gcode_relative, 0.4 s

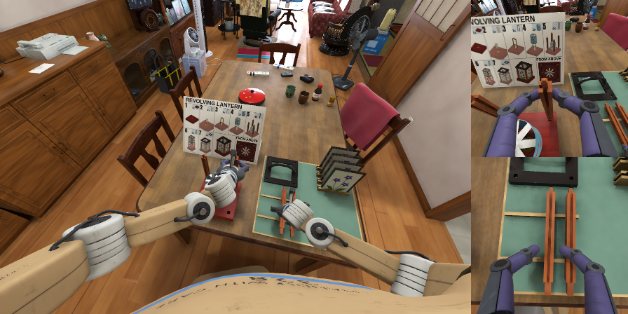R 349 -259 781, 39 -16 -91, -38 -93 0, 32, tips 0 -25 146, 0 24 147. L 507 -86 947, 78 -32 -54, -38 -92 0, 11, tips 0 10 144, 0 -18 145. Base. Head -9 51. Camera 90 -14 1506, 62 -10 -78, -16 -99 0

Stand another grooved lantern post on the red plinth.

T1 G91 G1 X0.0 Y0.0 Z0.0 A0.0 B0.0 C0.0 S32.1
T2 G91 G1 X0.9 Y2.9 Z-8.0 A0.0 B0.0 C0.0 S0.0
T2 M100 (thumb) 0.0 0.6 0.9
T2 M100 (index) 0.0 0.7 -1.0
